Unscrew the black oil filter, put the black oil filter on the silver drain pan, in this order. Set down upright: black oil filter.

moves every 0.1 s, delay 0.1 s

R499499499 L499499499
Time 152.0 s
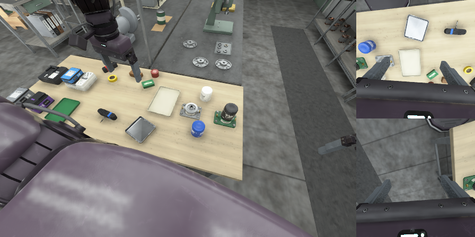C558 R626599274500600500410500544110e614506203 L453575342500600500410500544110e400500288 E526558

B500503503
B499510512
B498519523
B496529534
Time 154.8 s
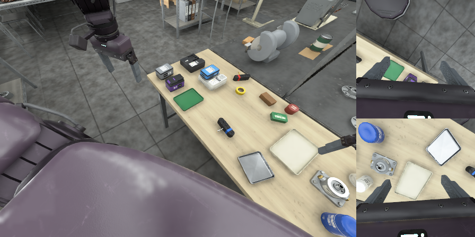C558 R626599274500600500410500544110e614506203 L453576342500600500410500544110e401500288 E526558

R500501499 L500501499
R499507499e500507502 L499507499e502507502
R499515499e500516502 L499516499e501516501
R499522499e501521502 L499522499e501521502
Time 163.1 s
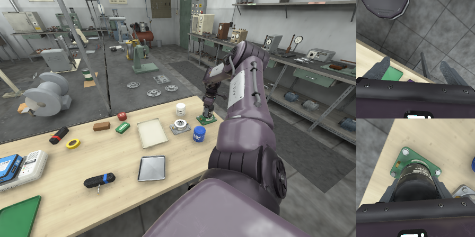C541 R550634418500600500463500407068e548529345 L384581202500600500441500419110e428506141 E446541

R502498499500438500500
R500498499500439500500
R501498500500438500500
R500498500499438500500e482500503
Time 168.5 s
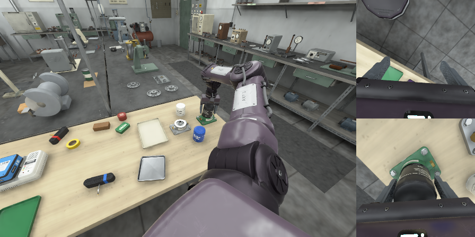C541 R550634418500600500402500519081e556543346 L384581202500600500441500419110e428506141 E446541

R500499498500534500460
R501498498500518500460
R500498499501505500460
R500499499501501500460
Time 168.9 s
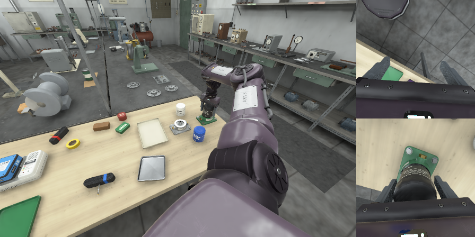C541 R550634418500600500425500566077e557544346 L384581202500600500441500419110e428506141 E446541

R499499499500500500490
R499499499500499500490
R499499499500495500490
R499499499500475500500
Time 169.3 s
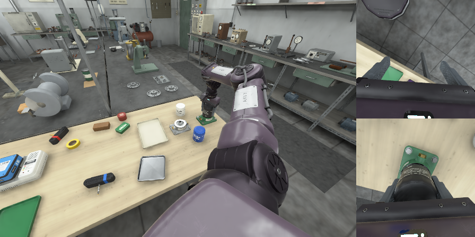C541 R550634418500600500425500566068e557545346 L384581202500600500441500419110e428506141 E446541

R500499499500453500500
R500499499500443500500
R499499499500441500500
R499499499500440500500
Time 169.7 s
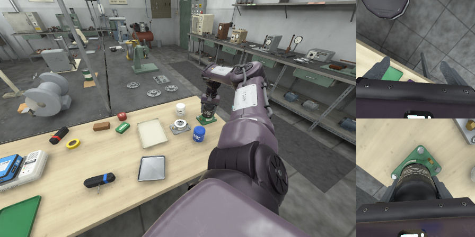C541 R550634418500600500401500513068e557543346 L384581202500600500441500419110e428506141 E446541

R499499499500440500500
R500499499500441500500
R500499499500441500500
R500499499500441500500
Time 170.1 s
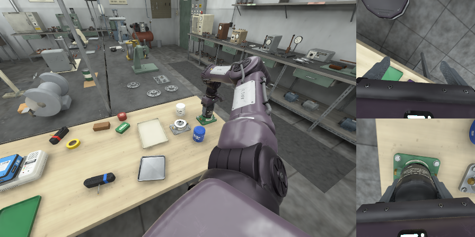C541 R550634418500600500428500431068e555539346 L384581202500600500441500419110e428506141 E446541

R500499499500441500500
R500499499500441500500
R500499499500441500500
R500499499500441500500
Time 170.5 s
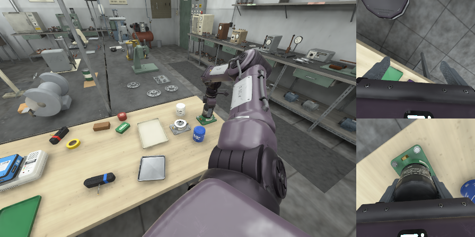C541 R550633418500600500509500400068e553534346 L384581202500600500441500419110e428506141 E446541

R500499499500442500500
R500499499500442500500
R500499499500442500500
R500499500500442500500
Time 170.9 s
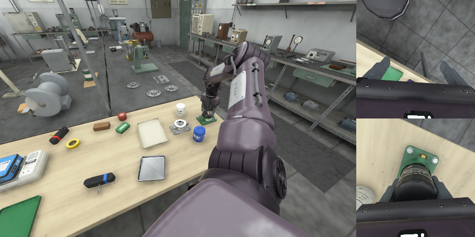C541 R550633418500600500584500446068e549529345 L384581202500600500441500419110e428506141 E446541

R500499500500442500500
R500499500500442500500
R500499500500442500500
R500498500500442500500
